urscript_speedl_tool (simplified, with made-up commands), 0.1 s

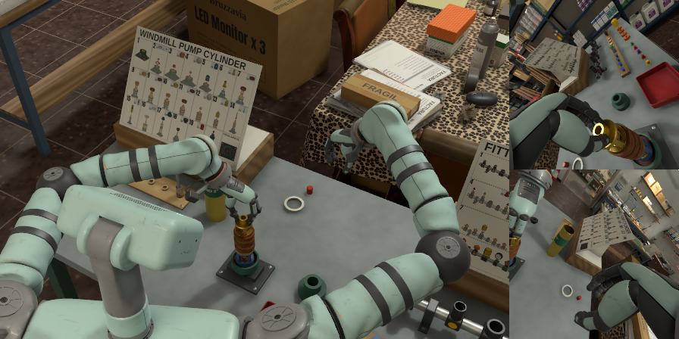R 177 893 949, 0 100 0, -57 0 83, 33, tips 13 17 104, 20 62 106, 5 62 105. L -41 1002 888, 0 100 0, -99 0 12, 13, tips 14 -27 104, 20 -53 105, 6 -52 105. Base. Camera 1214, -1 69 72, 100 1 0

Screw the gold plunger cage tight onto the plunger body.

right: speedl(in_tool([0.000, 0.000, 0.000, 0.00, 0.00, 0.00]), a=5)
right: rq_move(150)
right: set_thumb([0.000, 0.000, 0.000])
right: set_index([0.000, 0.000, 0.000])
right: set_middle([0.000, 0.000, 0.000])
left: speedl(in_tool([-0.007, 0.000, 0.003, 0.03, 0.00, 2.00]), a=5)
left: rq_move(255)
left: set_thumb([0.000, 0.000, 0.000])
left: set_index([0.000, 0.000, 0.000])
left: set_middle([0.000, 0.000, 0.000])
set_base([0.000, 0.000, 0.00])
